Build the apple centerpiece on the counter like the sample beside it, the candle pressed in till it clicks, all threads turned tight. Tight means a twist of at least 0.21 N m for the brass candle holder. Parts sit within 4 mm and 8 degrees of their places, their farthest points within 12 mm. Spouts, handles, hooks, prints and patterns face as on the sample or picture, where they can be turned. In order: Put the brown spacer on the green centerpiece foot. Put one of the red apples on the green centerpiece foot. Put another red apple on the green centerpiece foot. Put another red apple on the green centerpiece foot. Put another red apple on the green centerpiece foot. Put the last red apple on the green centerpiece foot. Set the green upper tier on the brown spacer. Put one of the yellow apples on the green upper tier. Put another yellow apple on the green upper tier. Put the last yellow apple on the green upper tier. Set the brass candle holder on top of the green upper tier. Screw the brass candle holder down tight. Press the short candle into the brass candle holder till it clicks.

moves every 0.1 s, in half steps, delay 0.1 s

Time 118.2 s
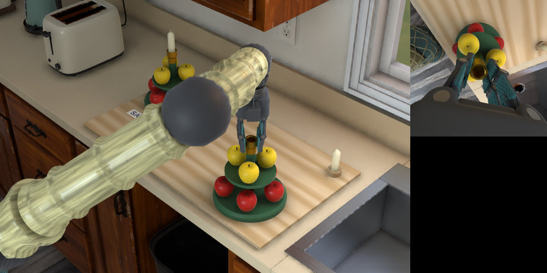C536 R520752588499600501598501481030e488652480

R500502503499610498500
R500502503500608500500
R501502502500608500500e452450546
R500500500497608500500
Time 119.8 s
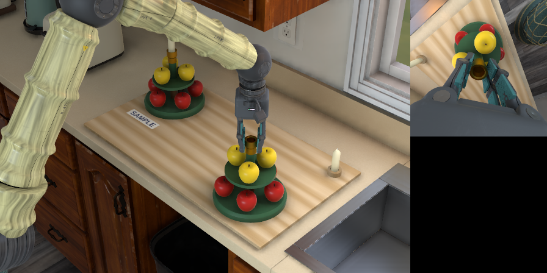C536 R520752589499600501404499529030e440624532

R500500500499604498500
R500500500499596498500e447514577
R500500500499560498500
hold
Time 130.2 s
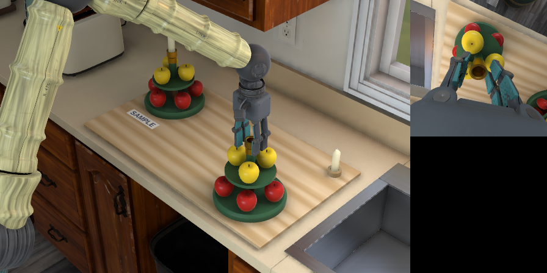C536 R520753589500600500419499558044e428628549

R499500498500424500460
R500498500500444500460
R498500501500466500460
R498500501500484500469
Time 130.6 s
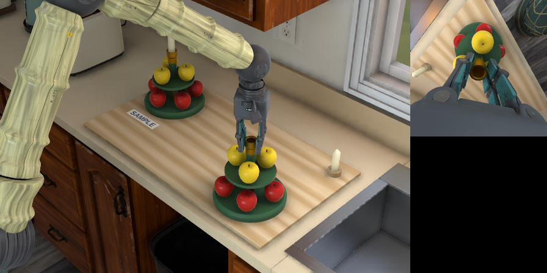C536 R520753589500600500402500519031e434626541

R500500500500502500500
R500500500500542500500e482508527
R500502500500584500500
R500502500500604500500
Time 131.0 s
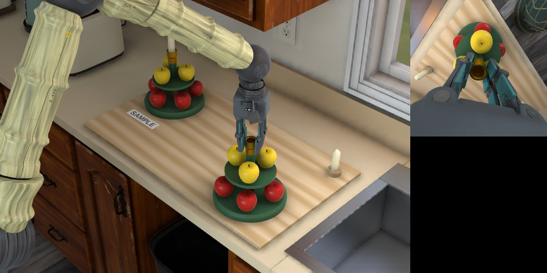C536 R520753589499600501411499546031e430627547

R498502501499602498500e454526574
R498500501499566498500
R500500500
hold
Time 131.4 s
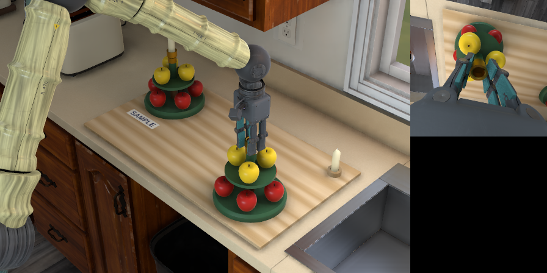C536 R520753589500600500442499582030e424631556

hold
R500500500500502500514
Re490508514
hold
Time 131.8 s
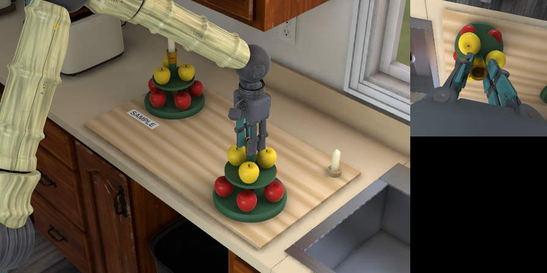C536 R520753589500600500443499582044e423631557

hold
R499496498500480500500e498500501
R499498498500444500500
R500500500500416500500
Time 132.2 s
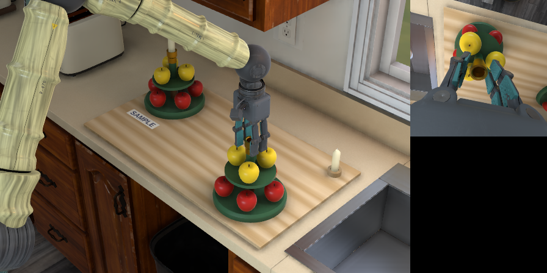C536 R520753589500600500428500569044e423631556

R500500500500402500500
R500496500500404500500
R497484500500442500500
R501470502500480500500
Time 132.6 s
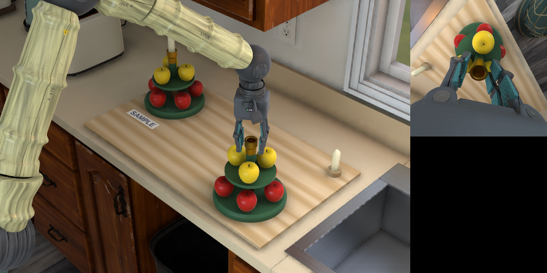C536 R520752589500600501401500514044e431626544

R509452506500492500500
R524446510500488500500
R553458516500480500500
R577484526498472501500e570526492
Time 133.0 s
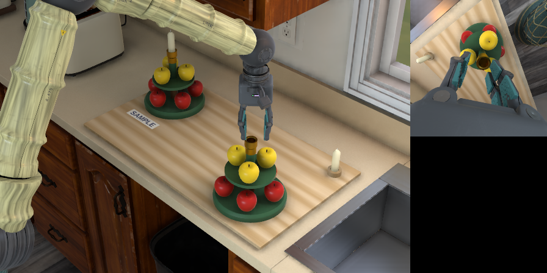C536 R526741591500600501400500503044e433626541

R591512536498468501500
R594532536500466500500
R590542537502464499500
R587548536502464499500
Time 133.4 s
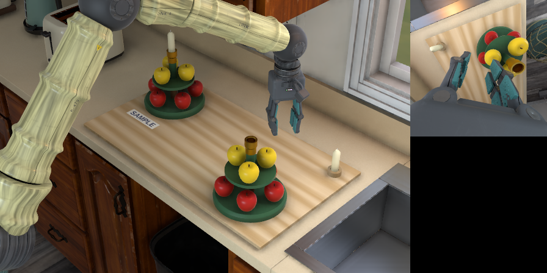C536 R546746598499600500403499478044e453637543

R586554535502464499500
R584558536502464499500
R583560534502464499500
R579560532502466499500
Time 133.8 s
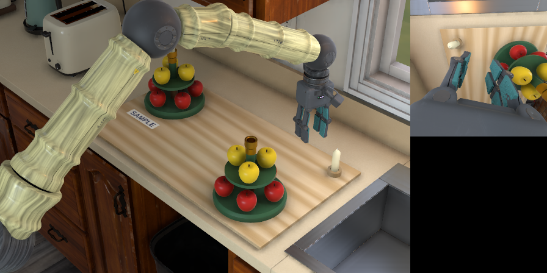C536 R565758606499600500412499452044e471655546

R575554530500468497500
R567548529502472499500
R545534522502480499500
R528520512502488499500
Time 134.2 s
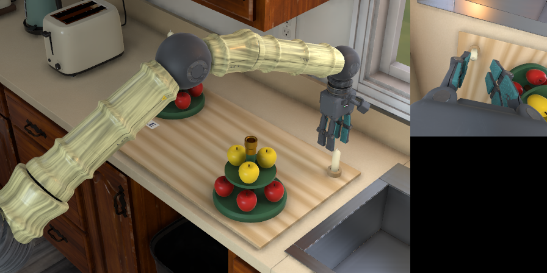C536 R580769611499600500424499435044e483674550

R509506506502494499500
R500500503
hold
hold
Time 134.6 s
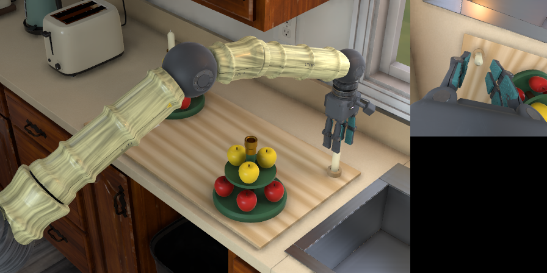C536 R581770612499600501425500433044e485676550

R500508500
R499518498
R497536500
R497548500
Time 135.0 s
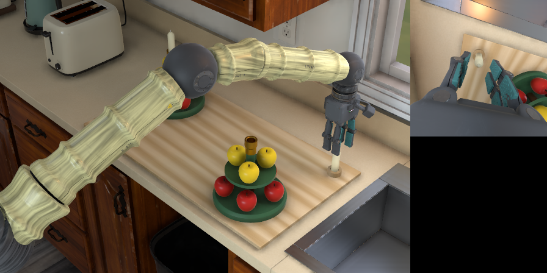C536 R581774612499600501425500433044e485678551

R500552500
R500550500
R497538500
R497524500
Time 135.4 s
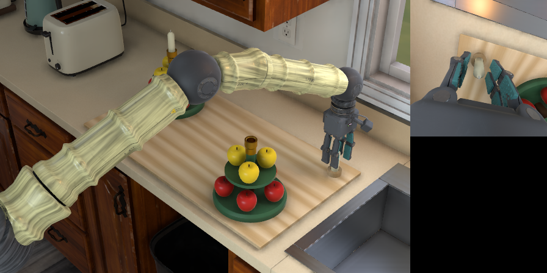C536 R581785612499600501425500434044e487683552

R497510500
R498502501
hold
R498498501499500498460
R498498501499500498460
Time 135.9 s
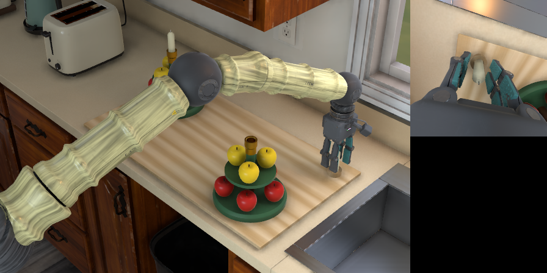C536 R581786612499600501425500434044e487684552

R498498501500500500460
R499498498500500500470
hold
hold
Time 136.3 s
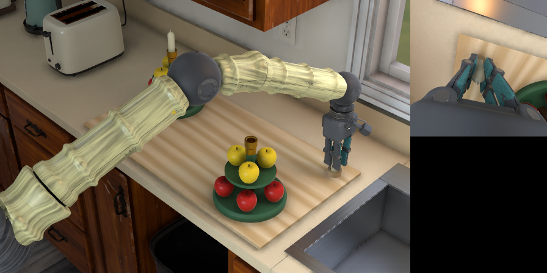C536 R581786612499600500425500434017e487683552

R498490501
R498478501
R488460496500496500500
R467446489500490500500e483440476
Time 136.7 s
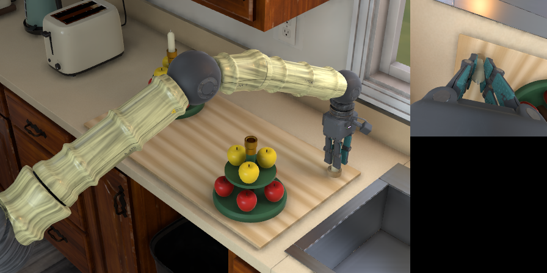C536 R581783612499600500426500433017e486680552

R445434481500480500500
R425428474500470500500
R417428473498466501500
R416428471498464501500
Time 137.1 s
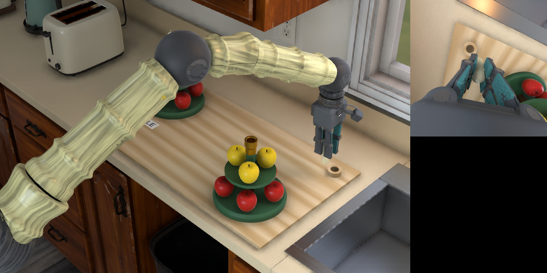C536 R569770607500600501438501421017e477659543

R419426472498464501500
R420424471500464503500
R422422470500462503500
R423422471498462501500e455434434
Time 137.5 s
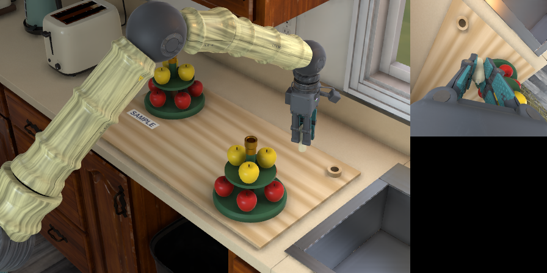C536 R551754601500600501462501407017e466640530

R422424470498464501500e455438434
R421426468497464502500e453442433
R418438467498464501500
R416460469498466501500
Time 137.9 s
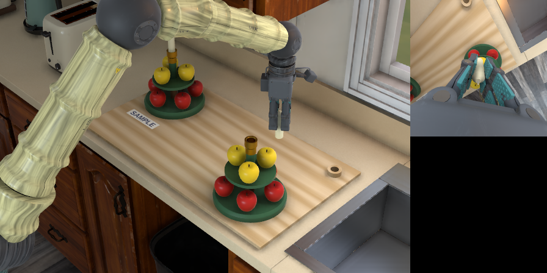C536 R534738594500600501489501401017e456627514

R427480473500474503500
R451496483500482503500
R474504491498490501500
R490504497498496501500
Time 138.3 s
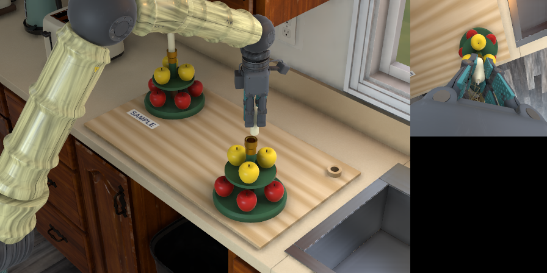C536 R521734589500600501507501400017e450622507

hold
R498498501
hold
R498504501
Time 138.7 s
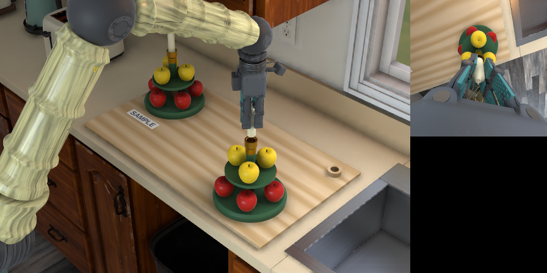C536 R520734588500600500508500400017e451622507

R498514501501500502500
R498522501
R500526500
R500528500
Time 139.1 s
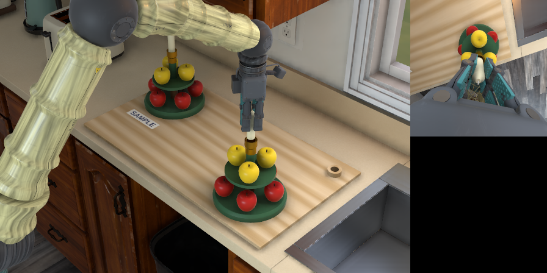C536 R520738588499600501508501400017e452623508

R498526501e516508501
R498524501e514508500
R499522498e508506504
R498528501
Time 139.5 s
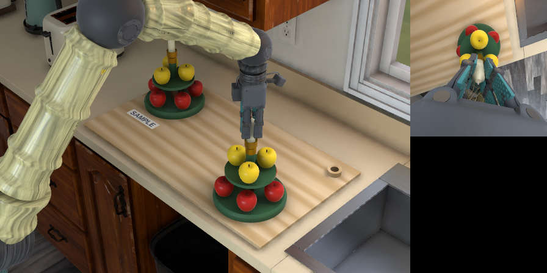C536 R520742588499600501508501400017e454625508

R498536501
R498540501
hold
hold
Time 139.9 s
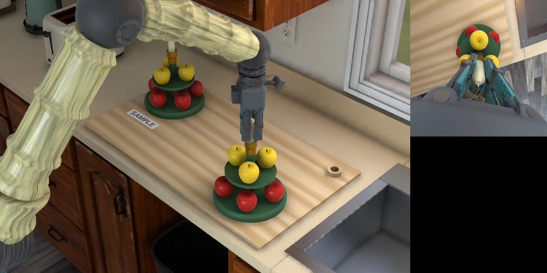C536 R520744588500600501508501400018e455625509

hold
hold
R498514501
R498508501
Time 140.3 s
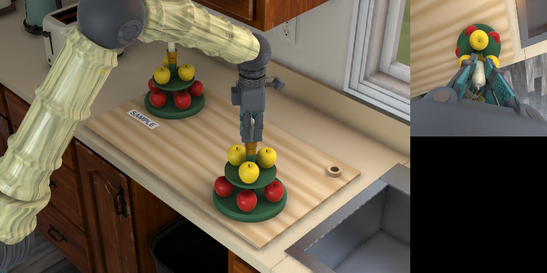C536 R520745588500600501508501400017e455625509

R498502501
R498496501
R498494501
hold
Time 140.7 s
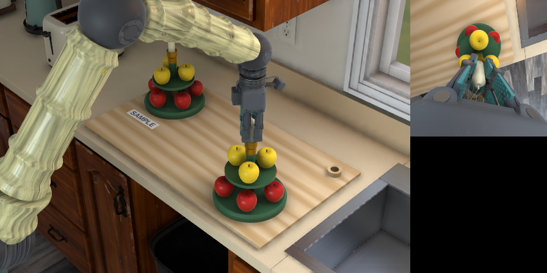C536 R520745588499600501508501400017e454625509

hold
R498496501500500500523
hold
R498488501
R497476500
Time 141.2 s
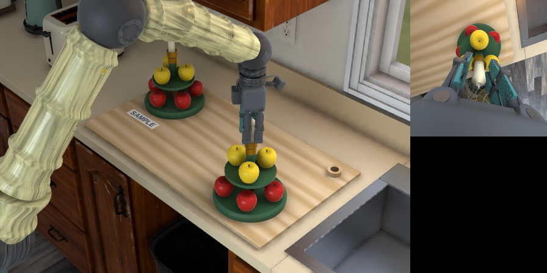C536 R520744589499600501508501400040e454625509

R494456499
R484438499
R459440497
R432454497e453472472
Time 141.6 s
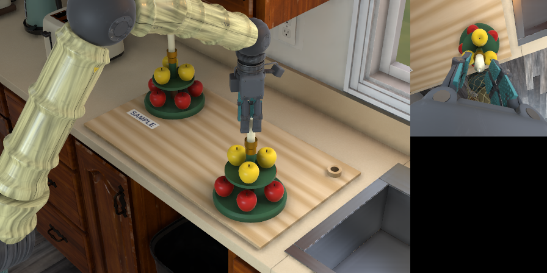C536 R516732588499600501508501400040e448620505

R411476499
R405498504500500500540
R408510512
R420514515
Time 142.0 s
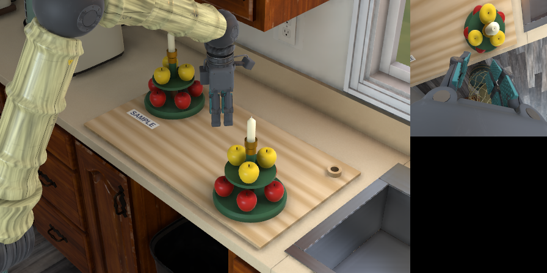C536 R496730589500600501508501400066e436614502

R445512512500500503500
R466508507
R485506503
hold
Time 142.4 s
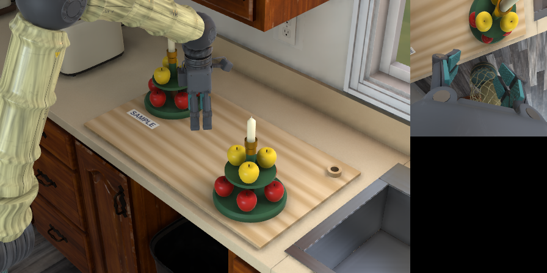C536 R488732591499600501508501400080e431613504

hold
hold
hold
hold
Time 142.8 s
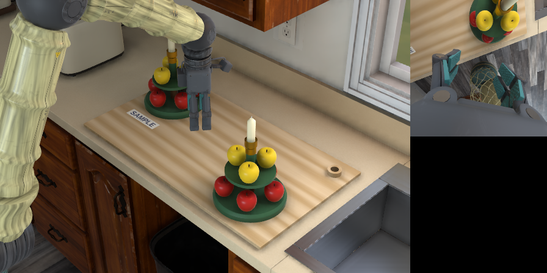C536 R488732591498600501508501400080e432613504

hold
hold
hold
hold
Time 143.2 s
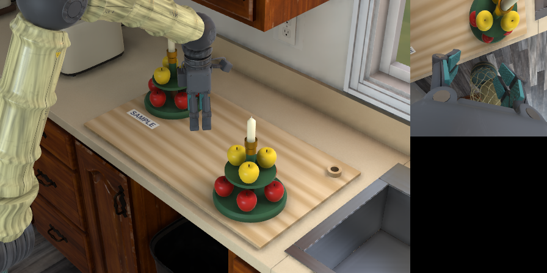C536 R488732591498600501508501400080e432613504

hold
hold
hold
hold
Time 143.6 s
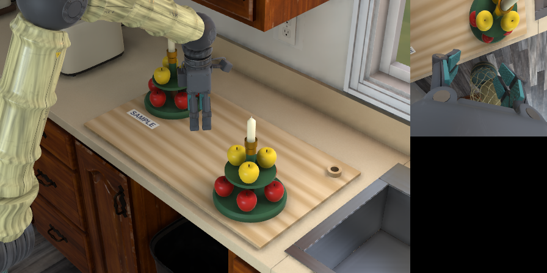C536 R488732591498600501508501400080e432613504

done
